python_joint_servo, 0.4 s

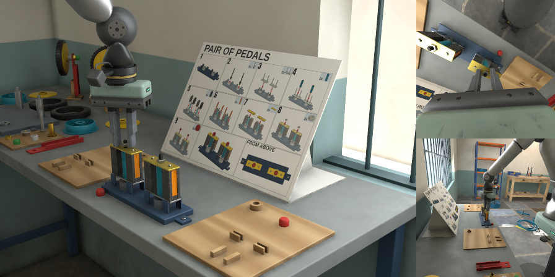R joints 3 29 -20 113 15 41 114, 484 -152 876, 0 0 -100, -56 83 0, 20. Torso joints 484. Camera -54 -1015 1196, 63 71 -30, 75 -67 -1
arm.servo_j([0.048, 0.510, -0.348, 1.965, 0.264, 0.709, 1.994])
arm.gripper.move(0.020)
torso.move(0.484)

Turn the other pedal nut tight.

arm.servo_j([0.210, 0.497, -0.143, 1.959, 0.110, 0.695, 1.262])
